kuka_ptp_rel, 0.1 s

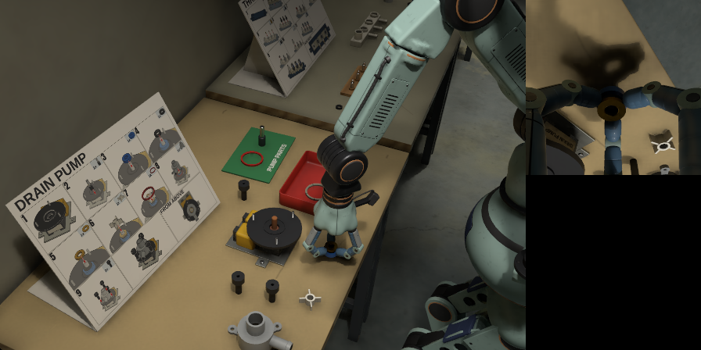R joints -45 30 119 -13 26 -64, 277 306 32, 0 0 -100, -51 86 0, 25, tips 0 -22 132, 16 10 133, -18 10 132. Torso joints 272. Base. Camera -73 1094 976, 42 -63 -65, -83 -56 1

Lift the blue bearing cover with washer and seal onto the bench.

PTP_REL {A1 0.07, A2 0.80, A3 -0.11, A4 -0.36, A5 -0.67, A6 0.33}
GRIP(10.1)
